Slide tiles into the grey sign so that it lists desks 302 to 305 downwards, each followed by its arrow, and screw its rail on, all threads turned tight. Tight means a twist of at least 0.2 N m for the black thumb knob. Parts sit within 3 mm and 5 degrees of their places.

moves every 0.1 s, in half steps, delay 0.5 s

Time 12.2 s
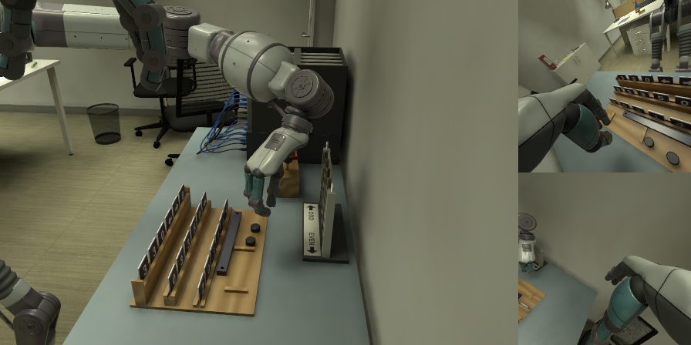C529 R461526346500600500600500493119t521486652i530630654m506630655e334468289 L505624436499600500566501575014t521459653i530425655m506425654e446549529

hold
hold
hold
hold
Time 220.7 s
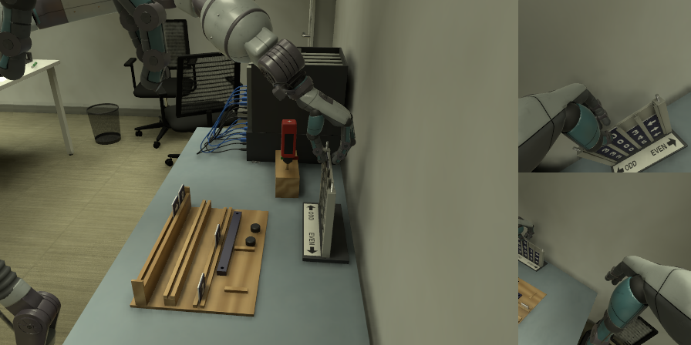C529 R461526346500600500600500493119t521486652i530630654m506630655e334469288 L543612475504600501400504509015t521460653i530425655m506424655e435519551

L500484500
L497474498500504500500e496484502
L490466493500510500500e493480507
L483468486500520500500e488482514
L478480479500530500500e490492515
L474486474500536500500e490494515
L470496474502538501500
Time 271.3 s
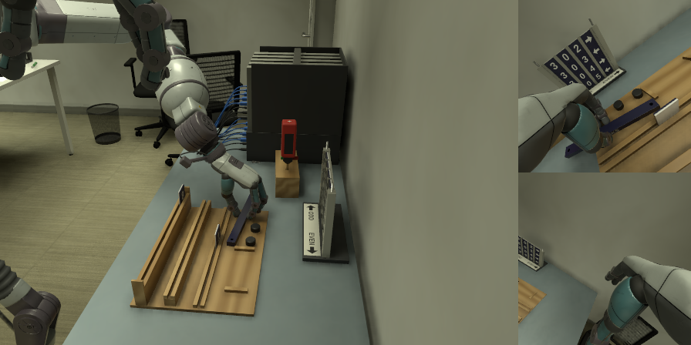C529 R461526346500600500600500493119t521486652i530630654m506630655e334468288 L489659481504600499402504517018t521461653i530424654m505423654e414552578

L500488500
L500490500
hold
hold
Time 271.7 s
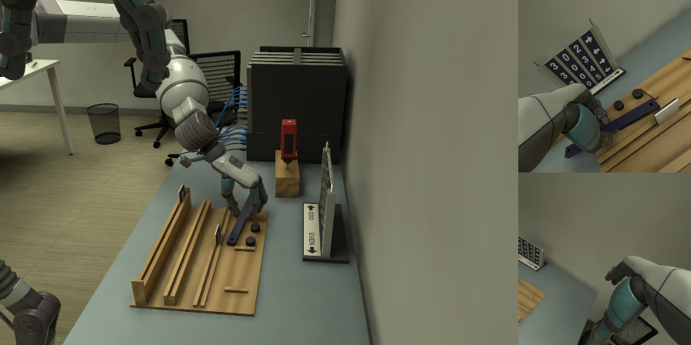C529 R461526346500600500600500493119t521486652i530630654m506630655e334468288 L489658481504600499402504517018t521461653i530424655m505423654e414552579

hold
L500494500
L500484500e502484501
L503470500
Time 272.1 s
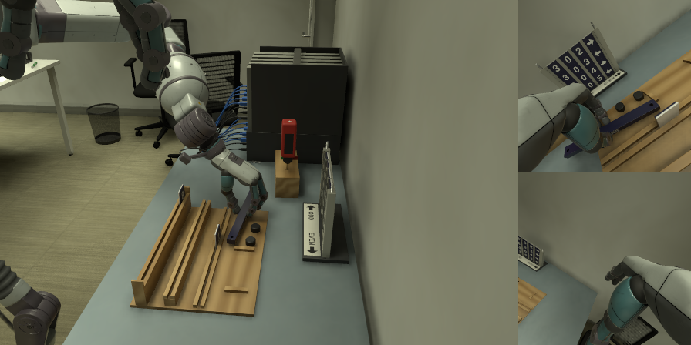C529 R461526346500600500600500493119t521486652i530630654m506630655e334468288 L489656482504600499402504517018t521461653i530424655m505423654e414551579

L507460497
L518446495
L532436493499498502500
L547426489499496502500e518456485
L555420487500496503500e522454479
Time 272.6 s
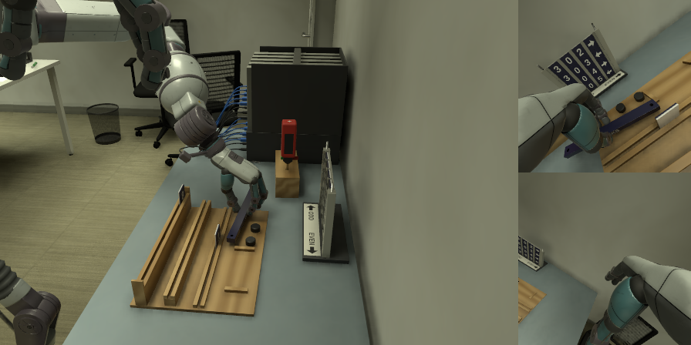C529 R461526346500600500600500493119t521486652i530630654m506630655e334469288 L489654482504600499402505517018t521461653i530424655m505423654e414550579

L561416486502496501500e523454477
L561418486500496503500e524456476
L564418486499496502500e525458471
L566416486500494500500e523458470
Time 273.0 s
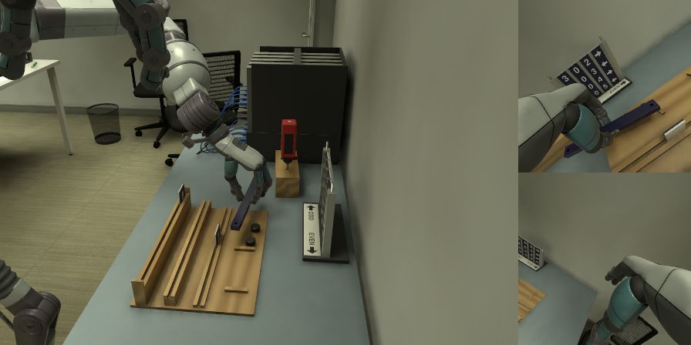C529 R461526346500600500600500493119t521486652i530630654m506630655e334468288 L494641480504600499401504516018t521461653i530424655m505423654e415542579

L568418484500494500500e527458465
L568426484502496501500
L575428484500496500500
L580434483500494500500
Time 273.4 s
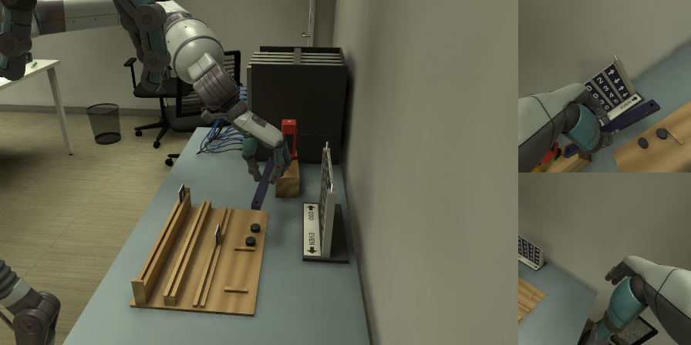C529 R461526346500600500600500493119t521486652i530630654m506630655e335468288 L505626478502600499401503514018t521461653i530424655m505423654e419535575

L578460484499494502500e537486448
L576482482500494500500e536492445
L562504488500494500500e531504453
L546518491t502489497e523510464
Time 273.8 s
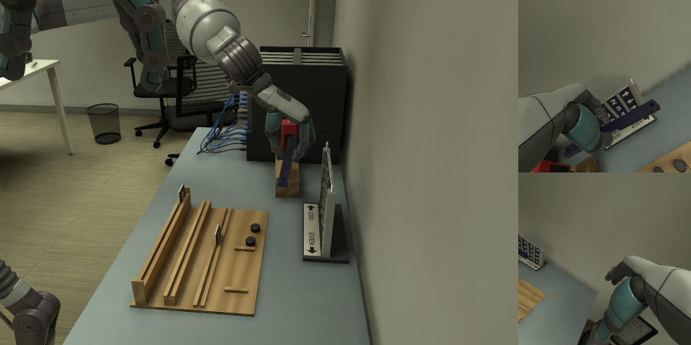C529 R461526346500600500600500493119t521486652i530630654m506630655e334468289 L522607474501600499400502510018t521461653i530424655m505423654e426525565

L522528496
L507524500
L500512500
L499506502
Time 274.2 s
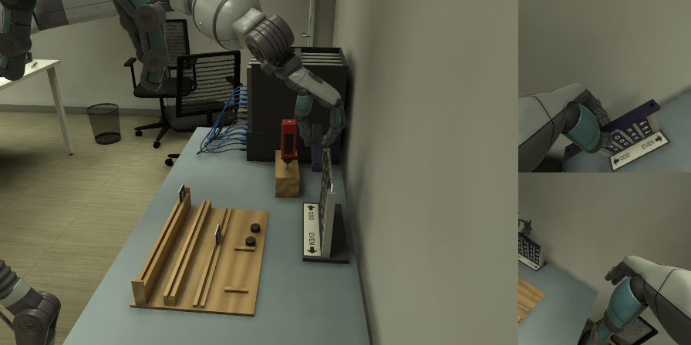C529 R461526346500600500600500493119t521486652i530630654m506630655e334468289 L538600471500600499400500505018t521461653i530424655m505423654e434523554

hold
L500502500
hold
hold
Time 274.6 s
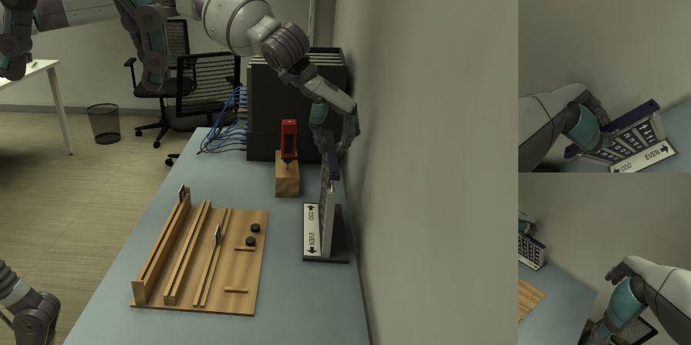C529 R461526346500600500600500493119t521486652i530630654m506630655e334468288 L543605470500600499400500504018t522461653i530424655m505423654e436526552

L497500500500500497500
L497502500
L497504500498500496500
L497504500499502494500
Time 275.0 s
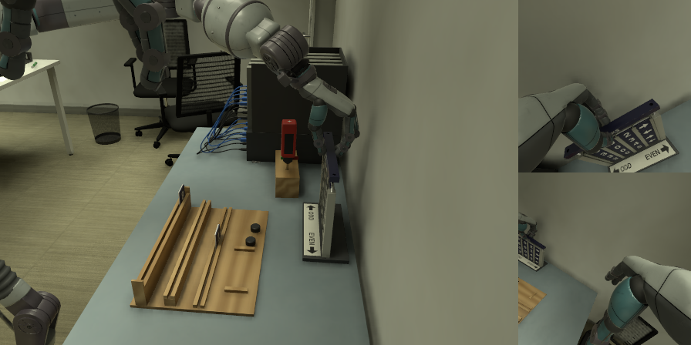C529 R461526346500600500600500493119t521486652i530630654m506630655e334468288 L543605470500600499400500504018t522461653i530424655m505423654e436526552

L497506500498502496500
L500508500
L502508501
L500508500
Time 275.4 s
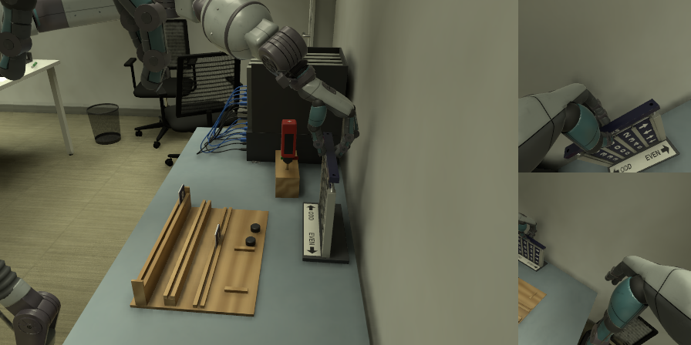C529 R461526346500600500600500493119t521486652i530630654m506630655e334468288 L543606470502600498400502504018t522461653i530424655m505423654e435526553

L500508500
L500506500
hold
hold
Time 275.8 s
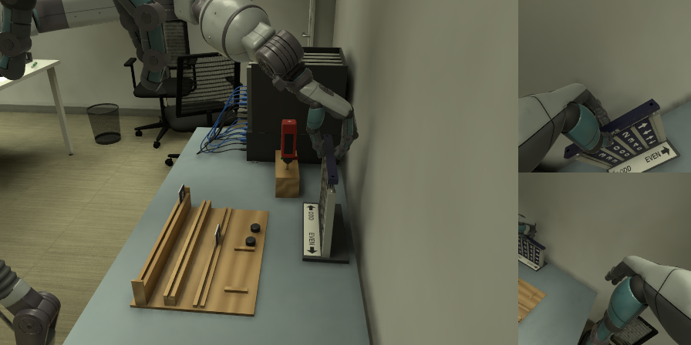C529 R461526346500600500600500493119t521486652i530630654m506630655e334468288 L543607470504600497400504505018t522461653i530424655m505423654e435528554

L500502500
L500508500
L500514500
L500516500
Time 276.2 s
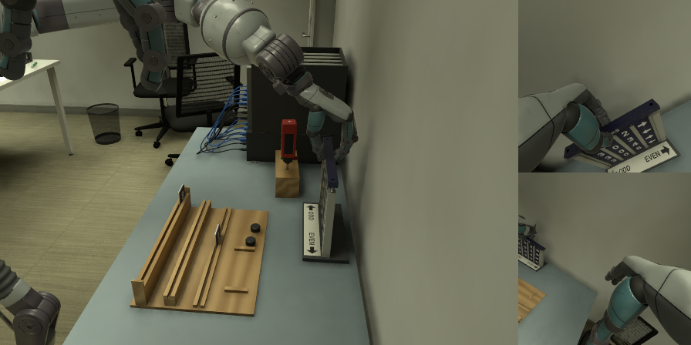C529 R461526346500600500600500493119t521486652i530630654m506630655e334468288 L543609470504600497400504505018t522461653i530424655m505423654e435529554

L500514500
L500510500
hold
L498500499
hold
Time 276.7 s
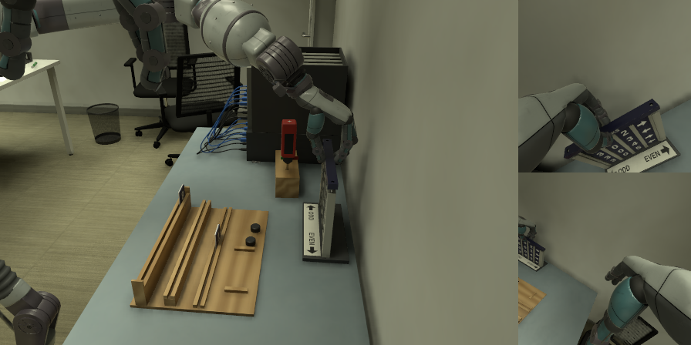C529 R461526346500600500600500493119t521486652i530630654m506630655e334468288 L543610470504600497400504505018t522461653i530424655m505423654e435529553

hold
Lt501491498i499506498m500502500
L500502500t500497499i500502499m500501500
Lt500501500i500499500m500499500
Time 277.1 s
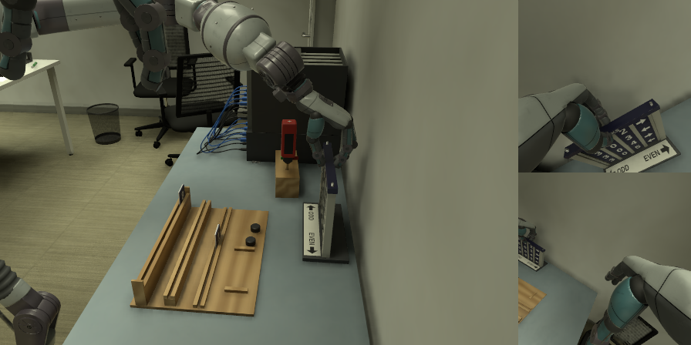C529 R461526346500600500600500493119t521486652i530630654m506630655e334468288 L543612470504600497400504505018t522461653i530424655m505423654e435531553

hold
Lt500501500i500499500m500499500
Lt500501500i500499500m500499500
Lt500503500i500497500m500497500
Lt500507500i500492500m500493500
hold
Lt500504500
Li500499500
hold
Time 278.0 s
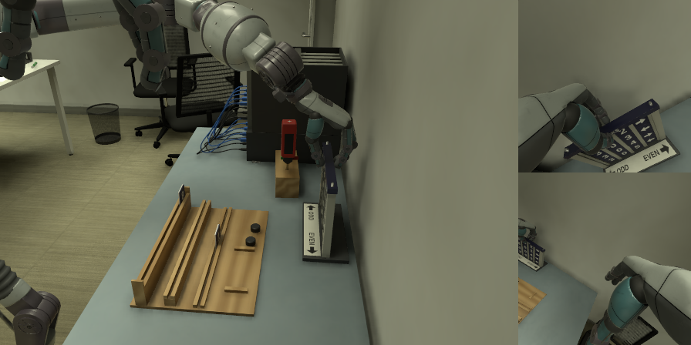C529 R461526346500600500600500493119t521486652i530630654m506630655e334468288 L543613470504600497400504505022t522464654i530422655m505421654e435531553

hold
hold
L500498500t500499500
L500492500e501488498
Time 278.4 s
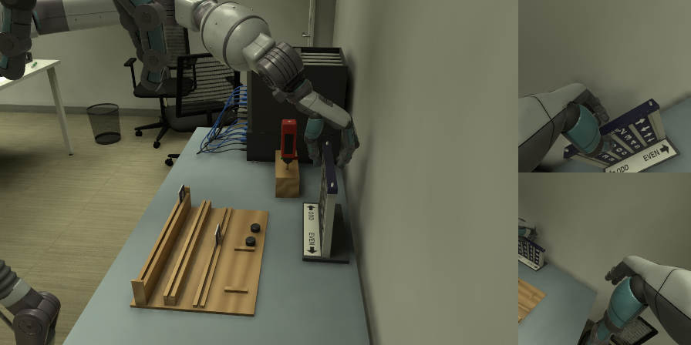C529 R461526346500600500600500493119t521486652i530630654m506630655e334468288 L543613470504600497400504505036t521470654i530415655m505414654e435531553

L499484502
L494472501
L489462502
L476466503
L464478502
L469488503
L482492502
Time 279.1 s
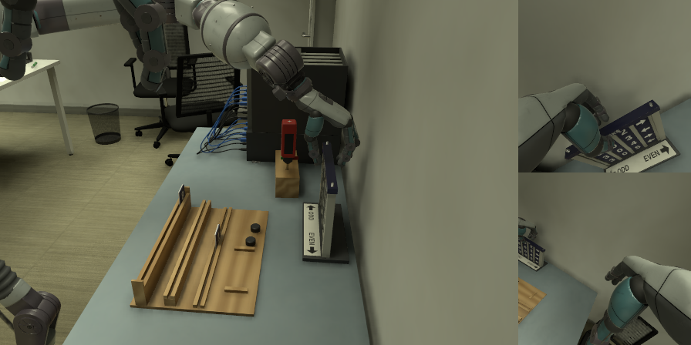C529 R461526346500600500600500493119t521486652i530630654m506630655e334469288 L542611470504600497400504505035t521469654i530415655m505414654e435529554

L492498501e496488502
Le498488499
L501498498
hold
